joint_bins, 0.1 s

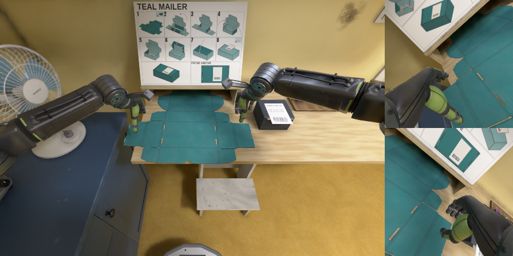R joints 91 37 -102 84 69 -61 55, 591 -186 930, -17 1 -99, 99 -1 -17, 40, tips 15 19 124, 21 74 125, 4 74 125, -12 75 122, -28 77 109. L joints 69 43 -73 90 53 -69 47, 579 212 913, -11 0 -99, -99 3 11, 96, tips 15 12 123, 21 -106 124, 4 -106 125, -13 -107 122, -28 -104 102. Torso joints 444. Base. Head 0 49. Camera 103 0 1410, 66 0 -75, 0 -100 0

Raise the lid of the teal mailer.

126 125 128 121 130 129 125 107 128 128 128 128 128 128 128 128 128 128 128 128 128 128 128 128 128 128 128 128 128 128 255 128 128 128 128 128 128 128 128 128 128 128 128 128 128 128 128 128 128 128 128 128
